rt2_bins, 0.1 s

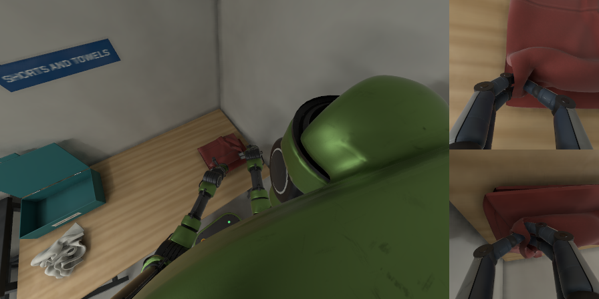R 411 -412 69, 50 11 -86, -5 99 10, 0, tips 0 -5 141, 12 7 144, -12 7 144. L 419 -216 70, 49 -8 -87, -8 -100 5, 0, tips 0 6 141, 12 -9 145, -12 -8 145. Base. Head -35 60. Camera 87 -40 959, 41 -29 -87, -57 -82 0

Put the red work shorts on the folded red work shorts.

0 126 128 128 128 135 128 255 128 128 128 128 128 128 128 128 128 126 128 128 129 136 128 255 128 128 128 128 128 128 128 128 128 128 128 128 128 128
